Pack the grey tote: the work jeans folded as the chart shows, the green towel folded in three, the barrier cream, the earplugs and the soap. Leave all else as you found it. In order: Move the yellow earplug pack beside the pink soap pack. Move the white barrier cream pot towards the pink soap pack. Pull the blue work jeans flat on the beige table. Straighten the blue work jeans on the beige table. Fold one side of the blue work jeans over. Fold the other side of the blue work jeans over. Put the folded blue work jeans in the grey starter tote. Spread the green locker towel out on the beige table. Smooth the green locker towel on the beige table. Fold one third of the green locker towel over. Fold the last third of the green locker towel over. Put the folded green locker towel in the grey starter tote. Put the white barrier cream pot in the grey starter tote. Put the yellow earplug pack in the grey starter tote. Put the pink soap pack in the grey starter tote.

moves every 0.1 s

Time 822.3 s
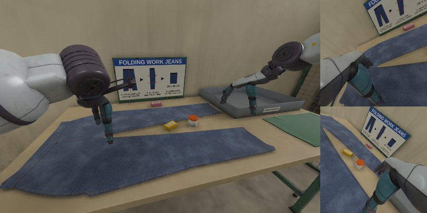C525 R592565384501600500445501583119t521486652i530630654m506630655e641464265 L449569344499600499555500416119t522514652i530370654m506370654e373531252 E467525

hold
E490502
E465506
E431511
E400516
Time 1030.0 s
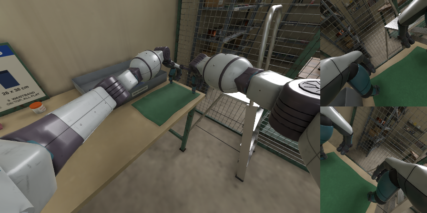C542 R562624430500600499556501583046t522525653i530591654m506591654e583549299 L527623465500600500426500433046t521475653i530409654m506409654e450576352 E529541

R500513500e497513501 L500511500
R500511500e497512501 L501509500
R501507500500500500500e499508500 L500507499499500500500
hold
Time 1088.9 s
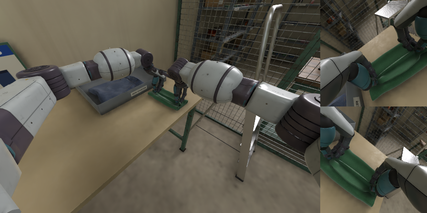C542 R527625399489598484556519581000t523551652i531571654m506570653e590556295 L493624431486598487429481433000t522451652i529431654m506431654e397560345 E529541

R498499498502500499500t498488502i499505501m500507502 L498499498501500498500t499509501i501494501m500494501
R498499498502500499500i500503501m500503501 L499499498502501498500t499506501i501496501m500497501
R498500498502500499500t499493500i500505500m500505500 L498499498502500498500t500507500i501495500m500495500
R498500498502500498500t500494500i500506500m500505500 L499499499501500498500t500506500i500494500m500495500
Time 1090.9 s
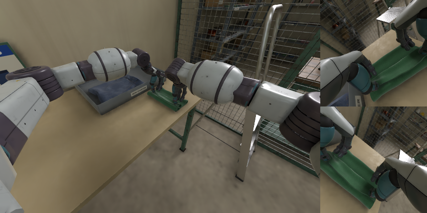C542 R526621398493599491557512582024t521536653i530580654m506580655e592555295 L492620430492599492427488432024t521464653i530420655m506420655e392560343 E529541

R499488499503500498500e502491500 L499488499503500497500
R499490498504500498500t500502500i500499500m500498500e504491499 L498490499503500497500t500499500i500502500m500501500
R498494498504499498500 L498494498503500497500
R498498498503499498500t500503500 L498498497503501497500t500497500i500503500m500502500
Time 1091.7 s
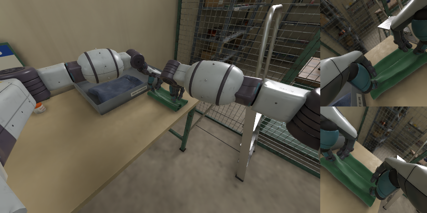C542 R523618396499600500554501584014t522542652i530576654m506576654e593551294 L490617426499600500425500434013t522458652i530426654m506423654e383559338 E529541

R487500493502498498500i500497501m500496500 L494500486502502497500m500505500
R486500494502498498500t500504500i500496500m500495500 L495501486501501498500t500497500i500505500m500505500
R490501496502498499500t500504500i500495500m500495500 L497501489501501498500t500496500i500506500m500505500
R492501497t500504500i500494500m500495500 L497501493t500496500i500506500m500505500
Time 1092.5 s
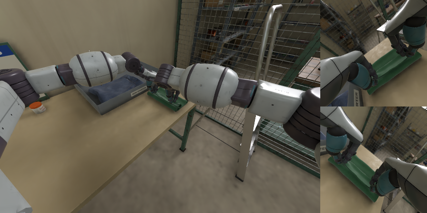C542 R517618393502600504551496586000t522549653i530566655m506565655e592552295 L488617420503600503424504435000t522451654i530435655m506435655e376558333 E529541

Rt501512496i500491496m500495498 L500501500t501484494i499511495m500505497
R500503500t502524490i499484493m501492496 L500503500t502481493i499513495m500506497
R500507500t502518494i499488496m500494498 L500507500t501489496i500508497m500503499
R500512501t501509497i499493497m500499499 L501511501t501498499i500503499m500499501
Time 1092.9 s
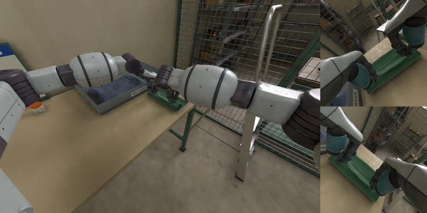C541 R517620393502600504551496586000t521553652i529565655m506561653e592552295 L488619420503600503424504435000t521448652i530436655m506438653e376559333 E529541

R500514501t501500500i500498499m500502501e498504501 L501514501t501500500i500501499m500498501
R500514500t500499500m500502501 L501514501
R499512500m500501501 L501513500t501494498i500507498m500501500
R499510500t502513495i500490496m500497498 L501510500500501499500t502481492i499516494m501505497
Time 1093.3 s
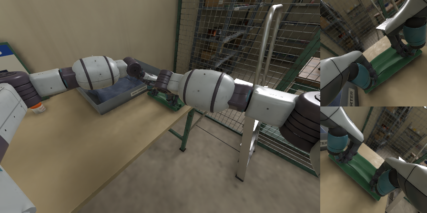C542 R517625393502600504551496586000t521550653i530565654m506563654e591554295 L489624420503600503424505435000t521449652i530436655m506437654e377561333 E529541

R500508500t503525489i499483492m501492496 L501508500t504470486i499523490m501509495e501499501
Rt505531486i499479490m501490495 Lt505470486i498524489
Rt505529487
L499502500
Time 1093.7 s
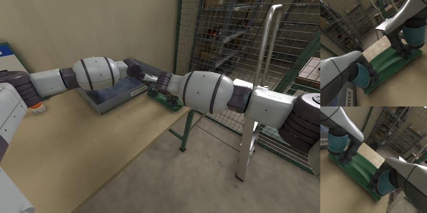C541 R517626393502600504551496586000t520554651i529565654m506561653e591556295 L489625421504600503423505436000t520447651i531438655m506439652e377560334 E529541

hold
R500501501500500499500m500493496 Lt505472487i497522489
R500502501501500498500t504519492i500485494m500497498 L501501501501499499500t504480492i498515493m500503498
R500502502502500498500t502506498i500495498m500502500 L501502501t502493498i499504497m500498500
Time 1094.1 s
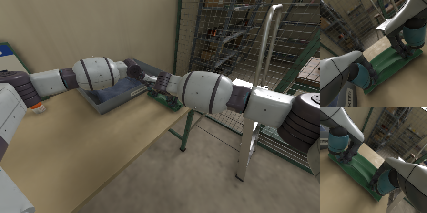C541 R517626394503600505551494586000t520554651i529565654m506561653e590555295 L489625421504600504424506436000t520447651i531438655m506439652e377560334 E529541

R501502502t501492501i501505500m500510501 L502502501t501507501i500493500m500491502
R502501503500500500500t501494502i500503500m500507502 L503502502t501505502i499496500m500494502
R503502504499500501500t501490502i500506500m500510502 L503502503499500501500t501509502i499493500m500491502
R503501504t502492502m500507502 L503502503t501508502m500494501
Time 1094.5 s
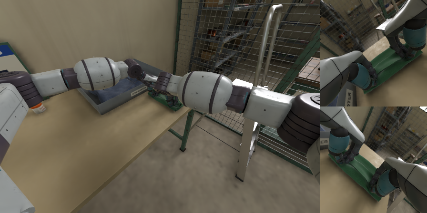C541 R518626395503600505551494586001t521547653i530569654m506569654e590556295 L490625421504600503424505435000t521452653i530431654m506431654e377561334 E529541

R502502504t501489501i500509501m500510501 L502502503t501511501i499490500m500490501
R502501503499500500500t501493501i500506501m500506501 L502501503500500501500t501508501i499494501m500494501
R501502503t500491500i500508501m500508501 L502501503t500510501i499492501m500492501
R501501503499500501500 L502502503t500509500i499494500
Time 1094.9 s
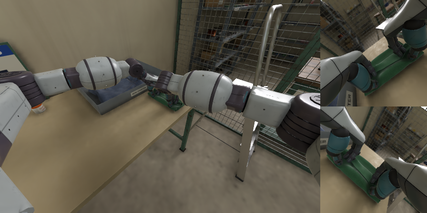C541 R518626396503600504551495586017t522540653i530576655m506577655e590556296 L491625422503600503424505435016t522460653i529423655m506423655e379561335 E529541

R502502503t500490500i501509500m499509500 L502502502499500501500t499511500i499492499m500491500
R502501503i501506500m499506500 L502501502i500495500m500495500
R502501503t500491500i501508500m499509500 L503501502t499510500i500493500m500493499
R502501503499500500500t499492500i500507500m500508501 L503502503t500510500i501493500m499493500
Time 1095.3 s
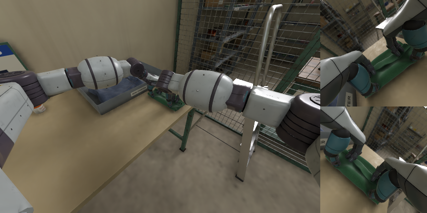C541 R519626397502600504551496586033t522531653i531584654m505585654e590556295 L492625423502600502424503435032t521469653i529416654m506416654e381561336 E529541

R502501504t500489499i500510499m500510500 Lt500512500i501490500m499490500
R502501504i499508499 L502501502t500511500i501492500m500491500
Rt500490500i499509500m501509500 L502501502t500512500i501491500m500490500
R502501502t500490500i499509500m501510500 L503501503t500510500i500491500m500491500
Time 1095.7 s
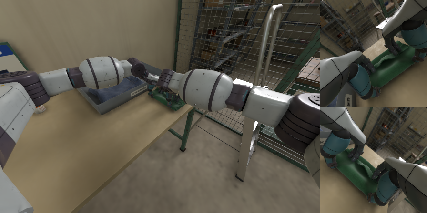C541 R519626398502600503551496586053t521521652i530595654m506594654e589556296 L493626424502600502424503435057t521482653i530405654m505404654e382562337 E529541

R502501503t500490500i500509500m501509500 L502500503499500501500t500502500i500492500m500492500
R502501504500500501500t500498500i500508500m500509500e500497500 L503500502i500492500m500493500
R502501503t500503501m500505500 L503500502t500496501i500495500
R502500503t500502501i500504500m500504500 L503501502t500500501i500495500m501495500
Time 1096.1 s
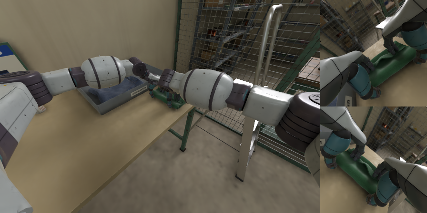C541 R520627399502600503551497586066t522517653i530603654m506604654e589555296 L494626425502600501424502435065t521482653i530397654m505397654e383562338 E529541

R501500502499500500500i500502500 L502501502t500501500i500498500m501498500
R501500503t500497500i500503500m500503500 L502501502t500504500i500497500m501497500
R502500503i500502501m500502501 L502501502t500503500
R502501503t500496500i500503501m500503501 L502500502t500504500i500497500m500497500
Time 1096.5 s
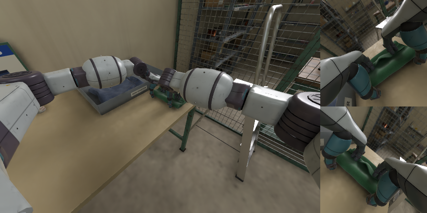C541 R521627400502600502551497586070t521515653i530606654m506606654e589555296 L495626425502600501424502435070t521485653i530394654m506394654e384562338 E529541

R502501503 L502500502t500503500
R502501503t500496500i501502500m500502500 L502500503t500504500i500497501m499497501
R502500503t500496500i501502500m500503500 L503501503t500504500i500497501m499497501
R501500503i500503500 L503501502
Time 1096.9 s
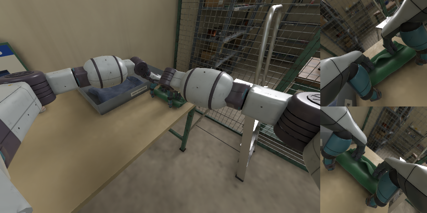C541 R522627401502600502551497586077t521511653i530608655m506609654e589556296 L496626426502600501424502435078t521489653i530391655m506391655e386562339 E529541

R501501503t500496500i500504500m499504500 L503501502t500504500i500497500m500497500
R501501502 L503500502t500504500i500496500m500496500
R502501502t500495500i500505500m500505500 L503500502t500505500i500495500m500495500
R502500503t500497500 L502501502
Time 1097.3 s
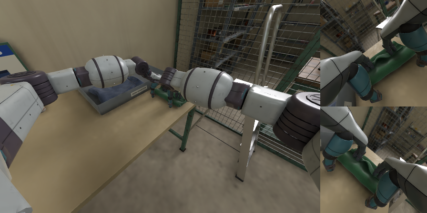C541 R522627402502600502551497586084t521507653i530612655m505612654e588556296 L497626427502600501424502435086t521493653i530387655m505387655e387563339 E529541

R502501503t500495500i500506500m500506500 L502501502t500504500i500495499m500495500
R501501503t500497500i500504500m500504500 L502501502t500504500
R502501503t500495500i500506499m500505500 L502500502t500505500i500494499m501495500
R502500503499500501500i500504499m500504500 L502500502499500501500
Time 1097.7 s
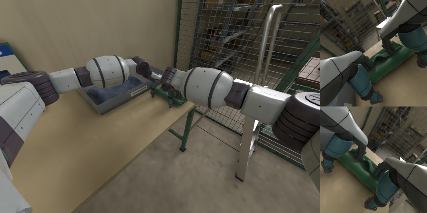C541 R523627403502600502551497586096t521501653i530619654m505618654e588556296 L497626428501600501424502435098t521499653i530381654m506381654e388563340 E529541

Li501498500
Ri500501500m500501500
Ri500499500m500499500 Li500501501m500500499
Ri500498500 Li500502501m500501500
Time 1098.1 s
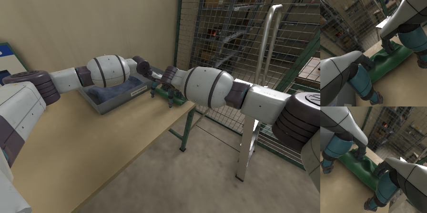C541 R523627404501600501551498586099t521500653i530620654m505620654e588556296 L498626428501600501424501435100t521501653i530380655m506381654e388563340 E529541

Ri500497500m501498500 Li500502500m500502500
Rm501498500 Li500503500
Ri500498501m501497500 Lm500502500
Ri500498501 Li500502500m500502500
R499499500i500498501m500498500 L500499500
R500495500m500498500 L500495501m499502500
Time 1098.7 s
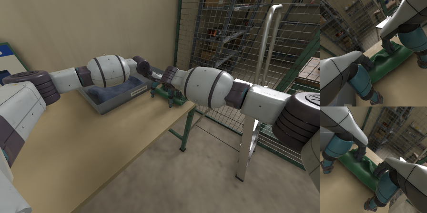C541 R523627404501600501551498586096t521500653i530617655m506617654e588556296 L498626428501600501424501435097t521501653i530384654m506383654e388563340 E529541

R500490500 L500490501
R500485500 L500485500
R500482499e502489500 L500482500
R501480499m500501500e503486500 L499481501m501500500
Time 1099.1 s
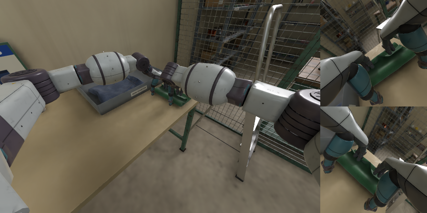C542 R523621403501600501551498586095t521500653i530616655m506616654e588553296 L498620428501600501424501435096t521501653i530384654m505384654e388561341 E529541

R502481499500501500500t500503500i500499499m500497500e503487500 L499481501500499500500t500497500i500504500m501504500
R503482499500502500500t500504500i500497499 L499482502500498500500t500498500i500503500m500501500
R504481500500503500500t500505500i500496500m500495500 L500480504500497500500t501489501i500508501m500504500e501490502
R506481501499503500500t500505500i500494500m500495500 L500481506500497500500t500499500i500502500
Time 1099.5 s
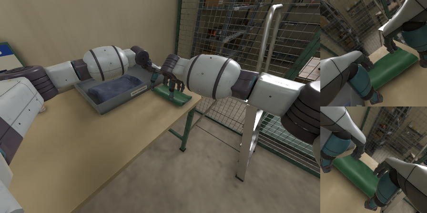C542 R524614403501600502553498585090t521503653i530613654m506613654e589548296 L497613429501600501425501434091t521498653i530387654m506386654e388558341 E529541

R508482501499504501500t500505500i500494500m500495500 L500482507500497500500t500497500i500505500m500506501
R510482502499504501500t500504500i500495500m499495500 L501483508499497501500t500497499m500505500
R512483502500503500500t500506500i500494500m499495500 L502484509t500492499i500505500m500507500
R511486502500503500500t500504500i500494500m500495500 L503485509500498500500t500490500i500505500
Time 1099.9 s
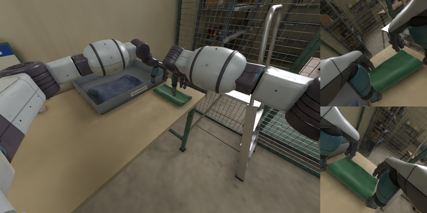C542 R528606404500600501557499582077t521509653i530606654m506606654e591545296 L498605432500600500428500431077t522491653i530393655m506393654e390556343 E529541

R509489501t500504500i500495500m500495500 L502488508500498500500t500496500i500505500m500505500
R506491501499502500500t500504500i500495500m500495500 L501491506500498500500t500496500i500505500m500505500
R504495501t500504500m500495500 L500495504t500497500i500505500m500505500
R502498501t500504500 Lt500501500i500501500m500501500
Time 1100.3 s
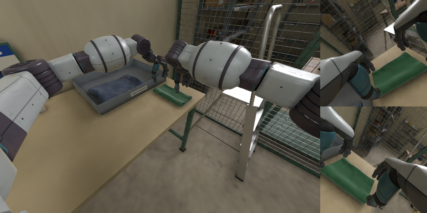C541 R531602404500600500560500580065t521514653i530599654m506600654e591543296 L498601435500600500430500429064t522484653i530400655m506400654e392555344 E529541

Rt500501500m501500500 Lt500492500i500506500m500503500
Rt500505500i500496500m500498500 Lt499500500i500501500m500501500
Rt500501500i500499500m500499500 Lt500497500i500502500
R499502499t500501500i500499500m500499500 L499501500t500501500i500499500m500501500
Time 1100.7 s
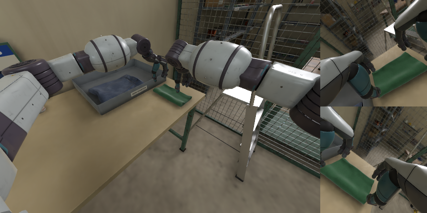C542 R531602405500600500560500580060t521517653i530597654m506598654e591543296 L498601435500600500430500429059t521481653i530403655m506401654e392555344 E529541

R498505498501500500500t500501500i500501500e501499500 L498504500
R497509497t500500499 L497509499501500500500i500501500
R496512496501501499500t500504500i500497500m500499500 L495513498501500499500t500496500i500504500m500501500
R496515496501501499500t500501500i500499500 L494515498501501499500t500499500i500502500m500501500
